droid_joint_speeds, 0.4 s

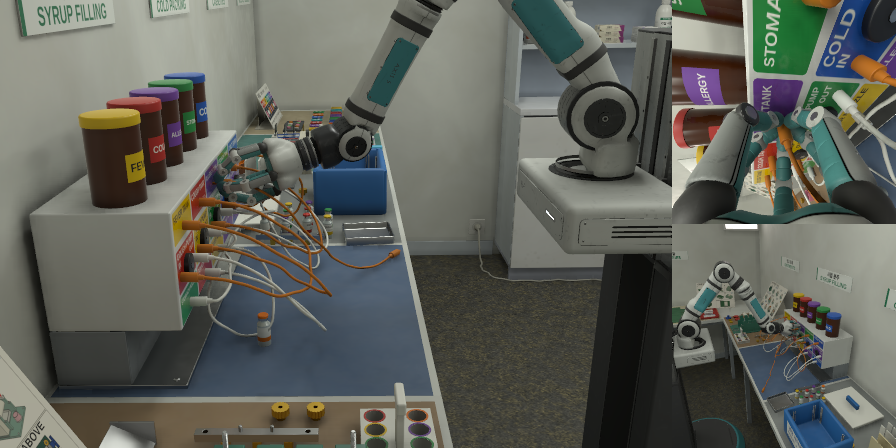R joints 7 30 122 153 48 60, 729 6 1045, 94 23 -27, -35 67 -65, 9, tips 0 -14 144, 12 -3 143, 7 9 143, -7 9 143, -12 -3 143. Torso joints 697. Base. Camera 496 1192 1375, 2 -94 -33, -100 -2 -2

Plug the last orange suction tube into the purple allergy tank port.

[0.00, -0.01, 0.01, 0.00, 0.01, 0.00, 0.96, 0.000, 0.000, 0.000, 0.000, 0.000, 0.000, 0.000, 0.000, 0.000, 0.000, 0.000, 0.000, 0.000, 0.000, 0.000, 0.000, 0.000, 0.000, 0.000]
